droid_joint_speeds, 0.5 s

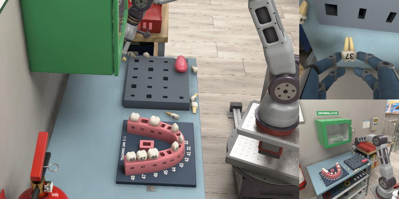R joints 76 20 93 8 42 -111, 491 -626 97, 19 -39 -90, 87 49 -3, 27, tips 18 -21 146, 18 22 147, -18 17 145, -18 -16 145. Torso joints 166. Base. Camera 1925 143 1100, -73 -32 -60, -41 91 3

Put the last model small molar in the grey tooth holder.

[0.02, -0.50, 0.76, 0.27, -0.51, -0.13, 0.90, 0.000, 0.000, 0.000, 0.000, 0.000, 0.000, 0.000, 0.000, 0.000, 0.000, 0.000, 0.000, 0.000, 0.000, 0.000, 0.000]
